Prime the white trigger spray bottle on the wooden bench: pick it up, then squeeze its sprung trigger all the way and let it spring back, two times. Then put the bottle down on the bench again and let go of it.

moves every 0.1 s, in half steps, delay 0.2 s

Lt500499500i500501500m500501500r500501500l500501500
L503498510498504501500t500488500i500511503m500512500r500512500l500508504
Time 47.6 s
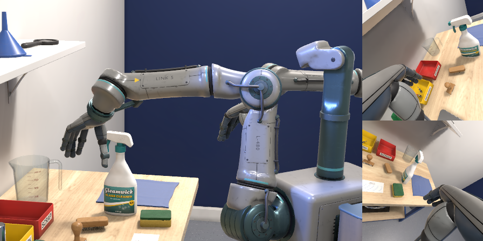C513 R545609668500600500427500569093t515490622i521603619m504605623r487605619l472601598e650571659 L449607615499600500573501432093t515510622i521397619m504395623r487394619l472398598e550557585

L509496526498510504500
L513492551498518507500t500489500i500508502m500511500r500511500
L519486574496524511500t500488500i500509502m500511500r500510500l500505502e510506515
L524484589494526512500t500489500i500511501m500511500r500511500l500506502
L526484595496528511500t500496500m500501500r500508500l501509503e501502507
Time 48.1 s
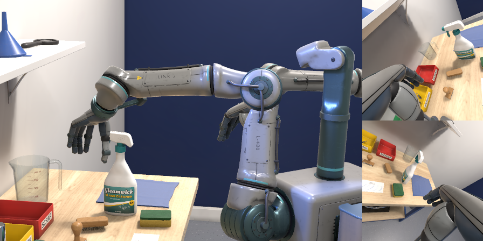C513 R545609668500600500427500569093t515490622i521603619m504605623r487605619l472601598e650571659 L451606623495600499566503425075t515498622i521407622m504408623r488407620l472406602e550557586

L525482598497528513500t501484499i499514500m500502500
L524482596497528513500t500501500i500501500m500503500r500502500l500501501
L526486598496528511500t500501500i500499500l500499500
L525486598496528511500t500504500i500497500m500501500l500501501
L525486598496528511500t501488498i500507500m500503499
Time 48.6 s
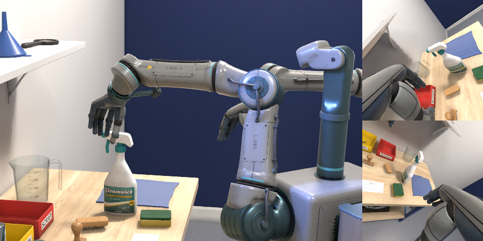C513 R545609668500600500427500569093t515490622i521603619m504605623r487605619l472601598e650571659 L458601649483598497543505410051t515485622i521421623m504416623r488417620l472414605e551559590

L524488596496526511500t500499500i500499500m500501500
L523490598497526513500
L523490598499528511500
L522492600499528511500
L521496599496528511500
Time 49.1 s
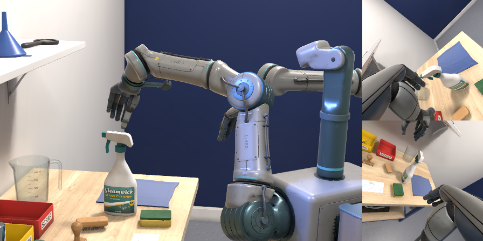C513 R545609668500600500427500569093t515490622i521603619m504605623r487605619l472601598e650571659 L464597676472596499518504402052t515485622i521419623m504418623r488418620l473416606e546562598

L518502591496528511500
L510506579497528513500
L505512557499524511500
L499516534499516508500
L497512515500508503500
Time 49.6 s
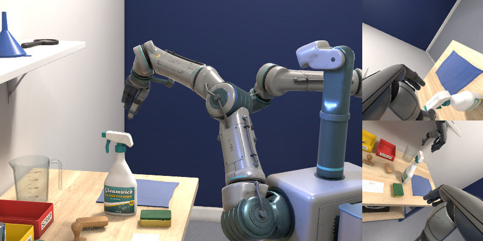C513 R545609668500600500427500569093t515490622i521603619m504605623r487605619l472601598e650571659 L469597701462592504491501400053t515487622i521418623m504418623r488418620l473416606e534570609

L499506506500504500500
hold
L500500500
Rt500501500i500499500m500499500r500499500l500499500
Rt500505500i500496501m500495500r500495500l500497502 L494508499
L487522500
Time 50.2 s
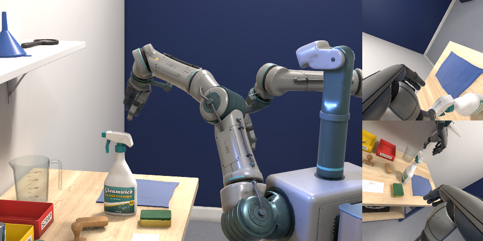C513 R545609668500600500427500569093t515490622i521603619m504605623r487605619l472601598e650571659 L468599704460591506486500401053t515487622i521418623m504418623r488418620l473416606e531573611

R494500505495500504500t500505500m500495500r500496500 L483534501
R484498513490498510500t500503500m500497500r500497500l500498501 L478542502
R473498524483496517500 L477548503
R461496534476494522500i500503499 L477550503m500502500r500501500l500501500
R452498542475494526500t500509501i500499501m500497500 L478546502t500496500i500504500m500505500r500505500l500505501
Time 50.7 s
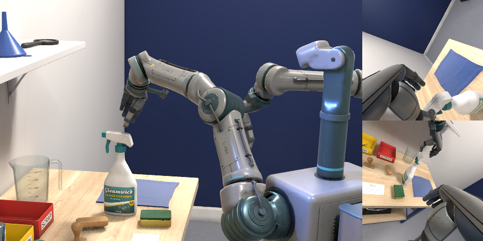C513 R544609669496600497427499568088t515496622i521600620m504599623r488599620l472598600e651572661 L465606704460591506486500401053t515487622i521418623m504418623r488418620l473416606e530574612

R446496544473496527500t500501500i500499501m500499500e483542542 L481538502m500505500l500503501
R444496543473496527500t500499500 L486528501i500504500m500505500r500505500l500501500
R446498544473494527500i500498501m500501500 L491520502t500498500i500504500m500505500r500505500l500501500
R444498543473494527500 L496512501i500505500m500505500r500506500l500504501
R444498543473494527500 Lt500503500i500506500m500506500r500506500l500503501
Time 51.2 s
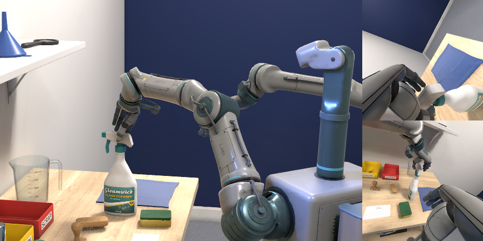C513 R530608679475593473424498565084t515500622i521599620m504597623r488598620l472597601e647582671 L459617705460591505486500401046t515483622i521422623m504424623r488422620l473419607e527576613

R444496543474496529500 L500500500i500506500m500506500r500506500
R444498543473496527500e460556530 Li500506500m500506500r500506500l500505501
R443498544473494527500 Li500506500m500506500r500506500
R443498544473494527500 Li500506500m500506500r500506500l500505500
R443498544473496527500 Li500506500m500506500r500506500l500504500
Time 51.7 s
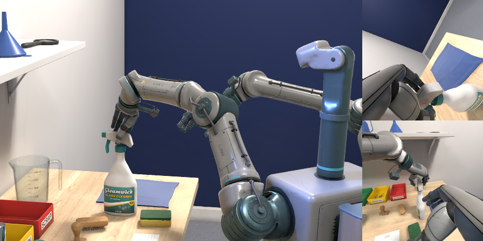C513 R514607691456574450421495561085t515498622i521598621m504598623r488598620l472597601e637595680 L459618705460591506486500401039t515485622i521430623m504432623r488431620l473423607e527577613

R443500541473496527500 Li500506499m500506500r500506500l500504500
R448500537473496527500 Li500506499m500500499r500506500l500506500
R454500532473496527500 Lr500506500l500506500
R465500526478496523500 Ll500505500
R475500517483498517500 Li500504499m500499500r500500499l500504500
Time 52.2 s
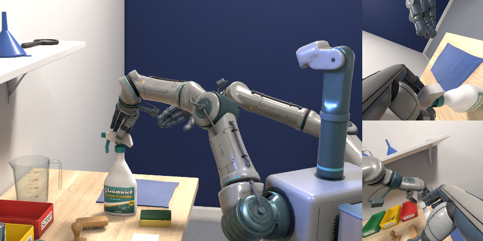C513 R499605702444547432420490559085t515498622i521598621m504598623r488598620l472597601e620610683 L459618705460591506486500401031t515486622i521439622m504440623r488440620l473431608e527577613

R486500509489500509500 Li500504499l500504500
R494500502495500504500 Li500504499m500499501l500504500
Lt500492499i500501500m500501500r500501500l500505500
Lt501478495i500507498m500505498r500502499
Lt503464488i499515494m500509496r500504499l500503500
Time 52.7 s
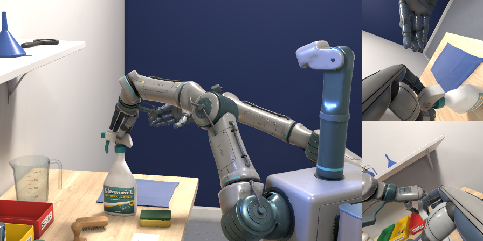C513 R493605706441529425420487558085t515498622i521598621m504598623r488598620l472597601e611617682 L459618705460591505486500401030t515486622i521444621m504437623r488442619l473438608e527577613

Lt504460482i499522490m500511495r501505498
Lt504464483i498524489r501506498
Lt504462482i499529486m501511496r501507497l500504499
Lt504463483
Lm501511496
